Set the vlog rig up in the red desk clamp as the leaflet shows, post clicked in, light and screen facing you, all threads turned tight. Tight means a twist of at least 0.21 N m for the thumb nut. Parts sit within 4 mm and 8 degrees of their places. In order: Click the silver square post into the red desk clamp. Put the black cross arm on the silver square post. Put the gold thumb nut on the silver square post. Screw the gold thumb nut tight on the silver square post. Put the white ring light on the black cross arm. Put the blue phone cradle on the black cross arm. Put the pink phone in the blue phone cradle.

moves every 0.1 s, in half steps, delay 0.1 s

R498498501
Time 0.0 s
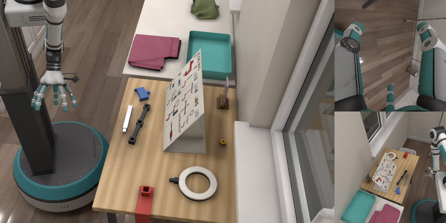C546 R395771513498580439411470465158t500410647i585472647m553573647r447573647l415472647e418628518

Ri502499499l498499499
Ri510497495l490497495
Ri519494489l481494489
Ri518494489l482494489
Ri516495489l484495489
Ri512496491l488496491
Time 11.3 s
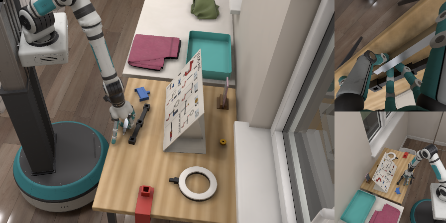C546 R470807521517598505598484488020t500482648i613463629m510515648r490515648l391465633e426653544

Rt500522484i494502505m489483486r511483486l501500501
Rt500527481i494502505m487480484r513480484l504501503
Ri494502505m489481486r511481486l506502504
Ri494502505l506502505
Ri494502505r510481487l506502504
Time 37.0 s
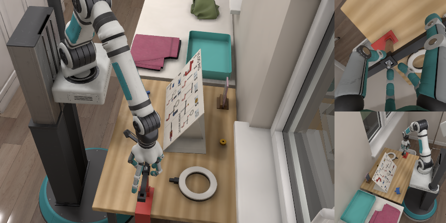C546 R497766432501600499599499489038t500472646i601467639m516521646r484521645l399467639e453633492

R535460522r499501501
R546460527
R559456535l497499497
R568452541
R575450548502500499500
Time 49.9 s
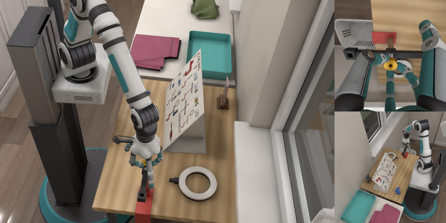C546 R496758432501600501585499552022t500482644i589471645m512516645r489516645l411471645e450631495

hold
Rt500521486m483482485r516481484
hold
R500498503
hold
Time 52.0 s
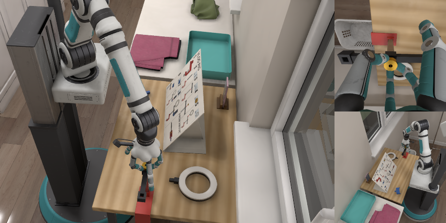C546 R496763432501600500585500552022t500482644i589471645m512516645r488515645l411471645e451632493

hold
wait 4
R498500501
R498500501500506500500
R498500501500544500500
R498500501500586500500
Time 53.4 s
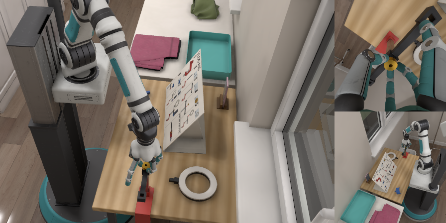C546 R496763432500600500589500455022t500482645i589471645m512516645r489516645l411471645e451632493

R498500501502610499500
R500500500500610500500
R500500500500608500500m482483485r516482485
R500500500500608500500
R499502498500610500500
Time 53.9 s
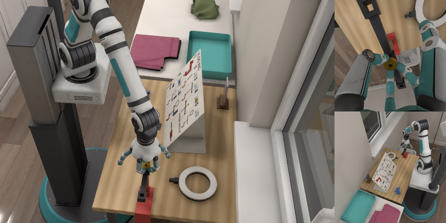C546 R496763432500600500509500400022t500482645i589471645m512516645r489515645l411471645e451632493

R499502498500610500500
R499500498500608500500
R499500498500608500500
R497502500500610500500
R497502500500610500500
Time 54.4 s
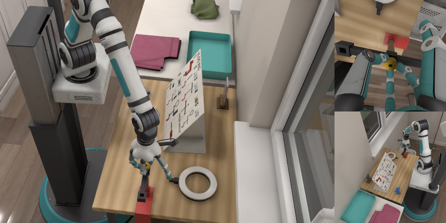C546 R496763432500600500415501447022t500482645i589471645m511516645r489515645l411471645e451632493

R497500500500610500500
R497500500500608500500
R497502500500608500500
R497502500500610500500
R497500500501602502500
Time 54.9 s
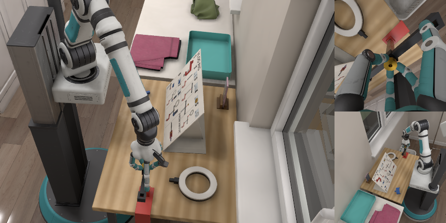C546 R496763432501600500406501534022t500482645i589471645m511516645r489515645l411471645e451632493

R497500500501564502500
R497502500500524500500
hold
hold
R498498501500500500500
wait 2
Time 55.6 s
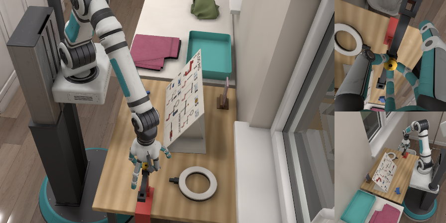C546 R496763432501600500427500568022t500482645i589471645m511516645r489515645l411471645e451632493

hold
R497500500t500518489m485485488r515485488
R497502500t500508496m493493496r507493496
Rt500499500m500500501r501500500
R497502500500494500500m500501500r500501500
R497502500500458500500m500501500
R498502501500418500500t500500499m500501499r500501499
R498500501500398500500t500498499m502501499r500501499
R498500501498394501500r500501499
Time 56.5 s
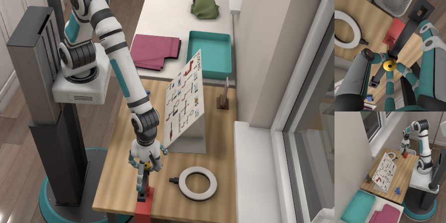C546 R496763432501600500410500543026t500480645i589471645m512518646r486517646l411471645e451632493

R498498501499394498500t500499500r501501499
R498498501499394498500m500500501
R498498501500394500500t500499501i507498497m500501501r499501501l493498497
R498498501500394500500t500498501i513496492m501501501r499502501l486495492
R498498501500394500500i512496493l488496493
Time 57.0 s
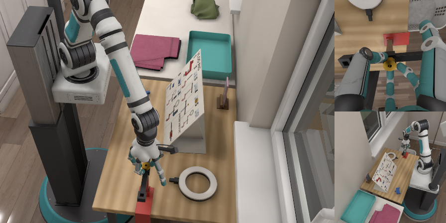C546 R496763432500600500414500449030t500477645i590471645m514519645r487518645l410471645e451632493

R498498501500394500500i509497494l491497494
R498498501500394500500t500499501i509497493m501501501r499501501l491497494
R498498501499396498500t500498501i509497493m501502501l491497493
R498498501499396498500i508497493l492498494
R498500501500394500500i506498495l496499496
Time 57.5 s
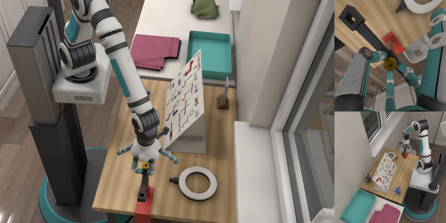C546 R496763432501600500503500400034t500475646i608465633m515520646r485520646l391465633e451632493

R498500501500394500500
R500498500500394500500i502499498l496499496
R498498501500394500500
R498498501500394500500l496499496
R498498501499394498500l496498496
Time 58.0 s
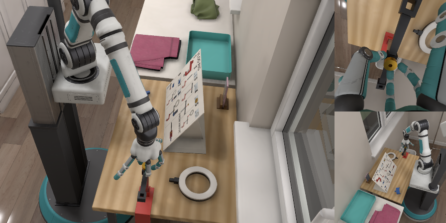C546 R496763432500600501579500439035t500474647i612464629m515521647r485521647l391465632e451632493

R498498501499394498500
R498500501498396501500
R498500501498396501500
R498498501500394500500
R498498501500394500500
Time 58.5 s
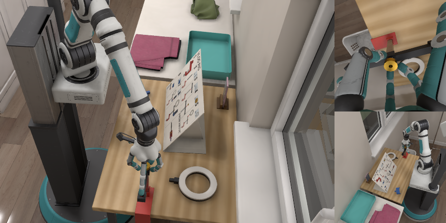C546 R496763432500600500595500532035t500474647i612463629m515521647r485521647l389464630e451632493

R498498501499394498500
R500498503499394498500
R498498501500396500500
R498500501500396500500
R500500500500394500500
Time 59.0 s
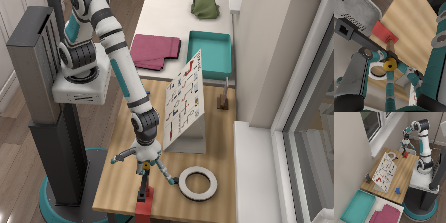C546 R496763432500600500527500596035t500474647i612463629m515521647r485521647l388463630e451632493

R498498501499400498500
R498498501499438498500
R498498501500478500500
hold
hold
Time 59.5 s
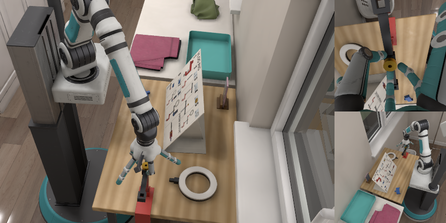C546 R496763432500600500461500592035t500474647i612463629m515521647r485521647l388463630e451632493

R498492501t500498500m501501500r499502500
R498488501497500500500m501502500
hold
Rm501501500
hold
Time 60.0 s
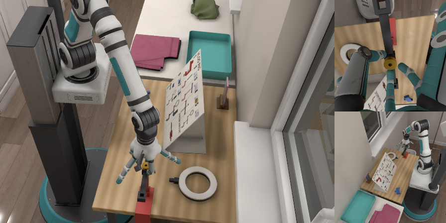C546 R496762432500600499461501592039t500472647i612463629m516522647r484522647l388463630e451632494

hold
Rt500504500m498497500r502497500l499500499
R498498501500502500500t500505500m497496500r503496500
Rt500505500m497496500r503496500
Rt500505500m497496500r503496500
R498498501500502500500t500501500m499499500r500499500
Rt500507497i498501502m496494497r504494497l499500499
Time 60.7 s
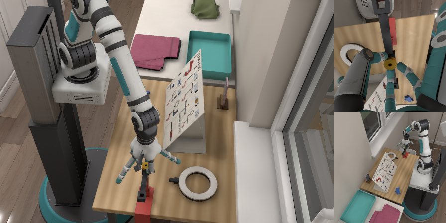C546 R496762432500600499462501593028t500479647i612463629m513518647r487518647l389464631e451632494

Rt500515492i496501504m492489493r509488493l502501502
R498498501500508500500t500512493i494502505m493491494r507490494l505502504
R498498501500544500500t500514492i494502505m493490494r508489493l507502505
R498498501500582500500t500514492i494502505m492490493r509488492l507502505
R498498501500602500500t500516491i494502505m490489492r509486491l506502504
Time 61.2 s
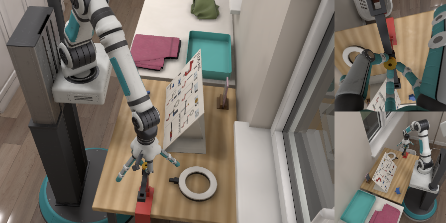C546 R496762432500600500484500599023t500481645i606465634m512515645r488517646l396466636e451632494

R498498501500606500500t500518488i494502504m488487490r510484489l506502504
R498498501500606500500t500521486i494502504m487485488r512482487l506502504
R498498501500606500500t500522485i494502504m486484488l507502504
R498496501499606498500t500523485i493502504m486483487r513481486l507502504
R498496501499606498500i493502504r513480486
